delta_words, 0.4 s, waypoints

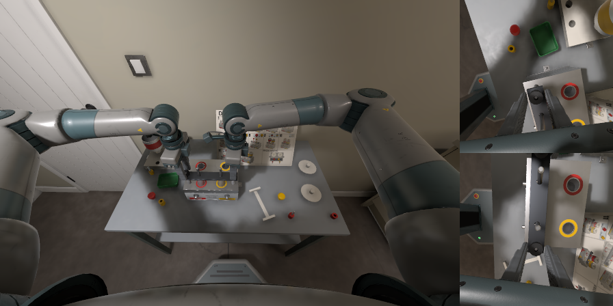R 16 516 347, 0 100 0, 11 0 99, 37. L -180 522 350, 0 100 0, 11 0 99, 40. Base. Head 0 49. Camera 704, 0 75 66, 100 0 0

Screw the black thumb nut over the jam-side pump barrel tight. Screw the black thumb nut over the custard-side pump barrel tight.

R down 1 cw 2 close 37 L down 1 near 1 cw 1 close 40 B500500500 E499500
